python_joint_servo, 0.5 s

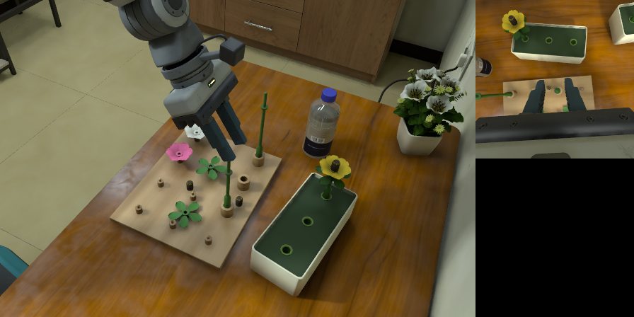R joints -46 38 104 123 -21 87, 543 409 180, 51 10 -85, 17 -98 -1, 30. Torso joints 524. Camera 803 25 631, -38 58 -72, 81 58 4
arm.servo_j([-0.810, 0.660, 1.810, 2.152, -0.374, 1.521])
arm.gripper.move(0.030)
torso.move(0.524)

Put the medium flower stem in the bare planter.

arm.servo_j([-0.813, 0.669, 1.823, 2.106, -0.366, 1.574])
